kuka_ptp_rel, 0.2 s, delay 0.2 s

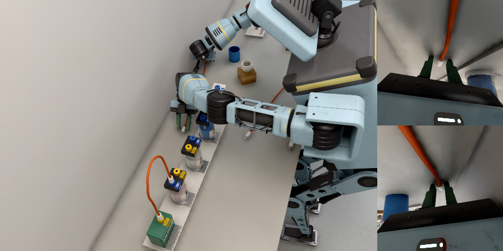R joints 113 25 -116 62 -113 88 -50, 632 -359 16, 6 -64 -77, 100 7 2, 21. L joints 111 -5 -113 44 -97 97 -35, 595 111 16, -4 54 -84, -100 -8 0, 32. Torso joints 403. Base. Camera 148 911 1103, 30 -57 -76, -94 -33 -12

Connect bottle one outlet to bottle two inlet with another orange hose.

R: PTP_REL {A1 -0.05, A2 -0.05, A3 0.00, A4 -0.16, A5 0.00, A6 -0.05, A7 -0.09}
R: GRIP(0.0)
L: PTP_REL {A1 -0.03, A2 -0.04, A3 0.00, A4 -0.12, A5 -0.01, A6 -0.02, A7 -0.08}
L: GRIP(0.0)
